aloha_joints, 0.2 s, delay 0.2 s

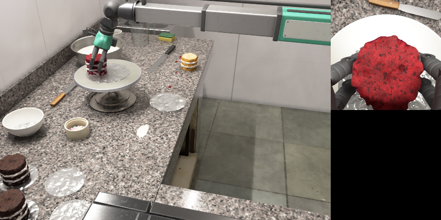R joints 2 232 235 6 -70 72, 1083 -5 1026, 35 9 -93, 26 -97 0, 60, tips 18 -38 147, 18 38 147, -18 40 147, -18 -39 147. Torso joints 925. Camera 473 1172 1632, 21 -81 -55, -97 -25 0
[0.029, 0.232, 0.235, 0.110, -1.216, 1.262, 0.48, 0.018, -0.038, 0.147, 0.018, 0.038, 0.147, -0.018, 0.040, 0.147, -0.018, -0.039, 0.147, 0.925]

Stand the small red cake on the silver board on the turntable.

[0.028, 0.235, 0.238, 0.102, -1.244, 1.266, 0.34, 0.018, -0.033, 0.146, 0.018, 0.031, 0.146, -0.018, 0.033, 0.146, -0.018, -0.032, 0.146, 0.925]
